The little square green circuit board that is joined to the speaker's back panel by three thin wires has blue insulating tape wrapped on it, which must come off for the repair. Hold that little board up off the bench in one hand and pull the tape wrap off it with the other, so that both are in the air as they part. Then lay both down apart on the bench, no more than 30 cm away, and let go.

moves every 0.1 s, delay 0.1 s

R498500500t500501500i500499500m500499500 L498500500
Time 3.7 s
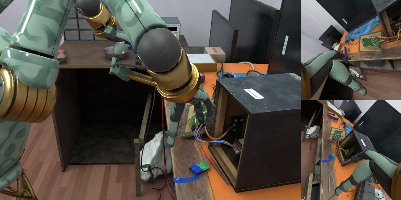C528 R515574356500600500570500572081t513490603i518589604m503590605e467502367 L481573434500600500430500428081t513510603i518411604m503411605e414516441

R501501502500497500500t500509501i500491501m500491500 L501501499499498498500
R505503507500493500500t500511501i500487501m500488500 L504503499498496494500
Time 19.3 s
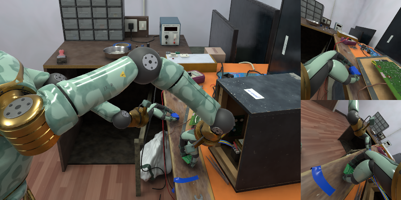C528 R524628400501600500460500591021t513521604i517554605m504554605e493551378 L518627457594535505505501400016t513480604i512441605m505462553e429588431

R498501500 L497502499
L497501499
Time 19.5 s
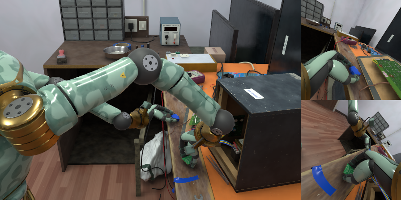C528 R524628400501600500460500592021t513521604i517554605m504554605e493551378 L518628457594535505505501400016t513480604i512441605m505462553e430589428

Lt500483496i503518495
hold
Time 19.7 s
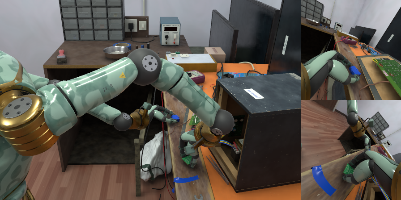C528 R524628400501600500460500592021t512521604i517554605m504554605e493552378 L518629457594535505505501400016t513480604i512441605m505462553e430590425

hold
hold
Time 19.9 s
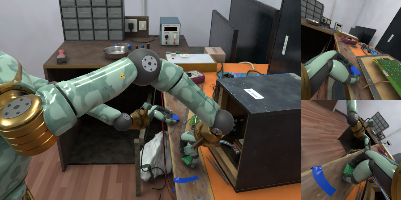C528 R524628400501600500460500592021t513521604i517554605m504554605e493552378 L518629457594535505505501400016t512480604i513441605m505462553e430591425

Rt501510498i500493498m500496499 Lt500491498i501509498
Rt499500500i500499500m500499500 Lt500500499i499500500
Rt500498500i500502500m500502500 Lt500501500i500498500
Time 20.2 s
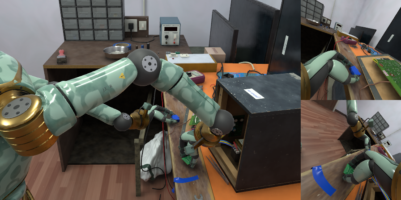C528 R524628400501600500460500592021t513521604i517554605m503554605e493552378 L518629457594535505505501400016t512480604i513441605m505462553e430591425

Rt500498500i500503500m500503500 Lt500502500i500497500
Rt500497500i500504500m500504500 Lt500503500i500496500
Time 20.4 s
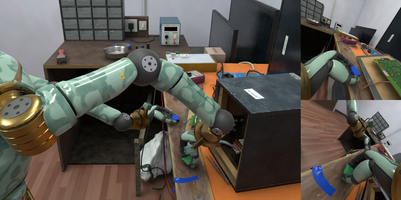C528 R524628400501600500460500592023t512519605i517555605m503555605e493552378 L518629457594535505505501400018t512482604i512440605m505462553e430591425

Rt500493500i500510500m500509500 Lt500507500i500494500m500501502
Rt500490500i500512500m500509500 Lt500508500m500500505
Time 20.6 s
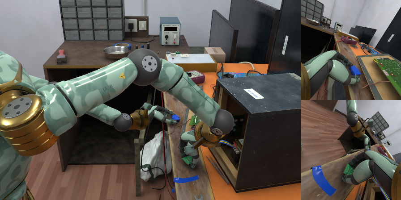C528 R524628400501600500460500592026t512519604i517556605m503557605e493552378 L518629457594535505505501400020t512483604i512438605m505462553e430591425

Rt500490500i500513500m500508500 Lt500507500m500500505
Rt501492500i500510500m500506500 Lt500505500m500500505
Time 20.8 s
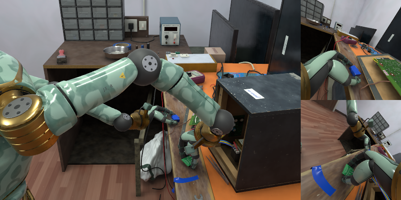C528 R524628400501600500460500592035t512515604i517562605m503562605e493552378 L518629457594535505505501400026t513487604i512434605m505463555e430591425

Lt500501500m500500505
R498499500m500504500 L495498499t500499500
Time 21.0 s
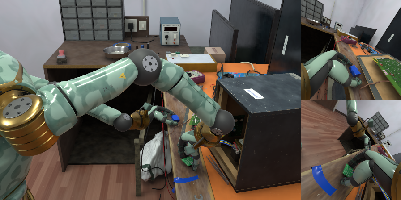C528 R524628400501600500460500592045t512510604i517568605m503565605e493552378 L518629457593535505505501400030t513490604i512433605m505463558e430591425

R497497500t500502500i501500500m500501500 L492496499t500498500m500500503
R495491500t500509500i500495500m500498500 L487493499t500498500
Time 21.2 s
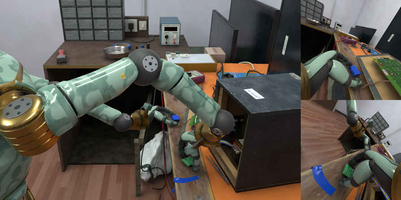C528 R524628400501600500460500592049t513508604i517571605m503568605e493552378 L518629457593535505505501400030t513491604i512433605m505463561e430590426

R491484500t500517498i500490499m500494499e496486498 L481490499
R484479499t500503500i500497500m500498500e491479500 L475485498
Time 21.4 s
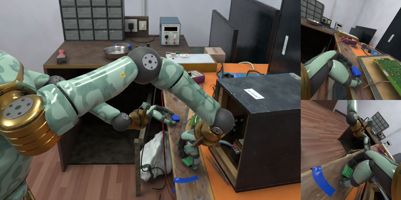C528 R524627401501600500460500592047t513510604i518570605m503568605e492550378 L516628457593535505506501400029t513489604i512433605m505463562e429588433

R475475498i500499500 L470481497
R470475499i500502501m500502501 L468480496
